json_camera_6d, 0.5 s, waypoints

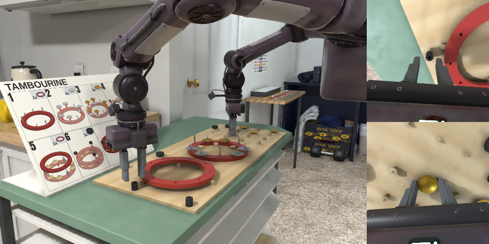R 197 38 1251, 0 98 22, 3 -22 98, 39. L -119 124 742, 0 98 22, 83 -12 54, 30. Base. Camera 334, 0 -98 -22
{"right": {"position": [0.197, 0.038, 1.251], "rotation": [-1.000, -0.006, 0.027, 0.027, -0.215, 0.976], "gripper": 0.039}, "left": {"position": [-0.119, 0.124, 0.742], "rotation": [-0.551, -0.181, 0.815, 0.835, -0.119, 0.538], "gripper": 0.030}, "base": [0.000, 0.000, 0.000]}

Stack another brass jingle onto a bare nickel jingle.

{"right": {"position": [0.197, 0.004, 1.240], "rotation": [-1.000, -0.006, 0.029, 0.030, -0.207, 0.978], "gripper": 0.029}, "left": {"position": [-0.119, 0.124, 0.742], "rotation": [-0.551, -0.181, 0.815, 0.835, -0.119, 0.538], "gripper": 0.030}, "base": [0.000, 0.001, 0.000]}
